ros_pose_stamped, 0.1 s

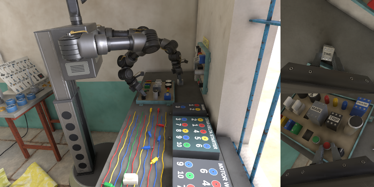R 395 -7 41, 51 24 -83, 42 -91 0, 24. L 712 170 36, 21 0 -98, -1 -100 0, 31. Base. Camera 312 -1071 555, 5 90 -43, 99 -10 -8
right_pose: {position: {x: 0.3952, y: -0.0067, z: 0.0410}, orientation: {x: -0.935, y: -0.204, z: -0.284, w: 0.064}}
right_gripper: {position: 0.0243}
left_pose: {position: {x: 0.7120, y: 0.1696, z: 0.0356}, orientation: {x: 0.994, y: -0.006, z: 0.106, w: 0.001}}
left_gripper: {position: 0.0307}
base: {forward: 0.0000, left: 0.0000, turn_left: 0.000}

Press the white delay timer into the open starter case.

right_pose: {position: {x: 0.3953, y: -0.0067, z: 0.0408}, orientation: {x: -0.934, y: -0.204, z: -0.286, w: 0.064}}
right_gripper: {position: 0.0144}
left_pose: {position: {x: 0.7122, y: 0.1699, z: 0.0335}, orientation: {x: 0.994, y: -0.006, z: 0.105, w: 0.002}}
left_gripper: {position: 0.0203}
base: {forward: -0.0001, left: 0.0000, turn_left: 0.000}
